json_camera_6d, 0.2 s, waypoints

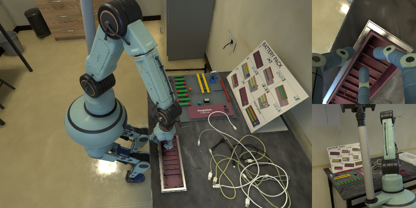R 31 174 908, -6 57 82, 100 -2 9, 33, tips 0 -25 147, 21 13 146, -21 12 146. Base. Camera 880, -5 -64 -77
{"arm": {"position": [0.031, 0.174, 0.908], "rotation": [-0.067, -0.818, 0.571, 0.996, -0.018, 0.091], "gripper": 0.033, "thumb": [0.000, -0.025, 0.147], "index": [0.021, 0.013, 0.146], "middle": [-0.021, 0.012, 0.146]}, "base": [0.000, 0.000, 0.000]}

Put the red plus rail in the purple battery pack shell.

{"arm": {"position": [0.048, 0.140, 0.901], "rotation": [-0.067, -0.815, 0.576, 0.996, -0.022, 0.085], "gripper": 0.033, "thumb": [0.000, -0.025, 0.147], "index": [0.022, 0.013, 0.147], "middle": [-0.021, 0.013, 0.146]}, "base": [0.000, 0.000, 0.000]}
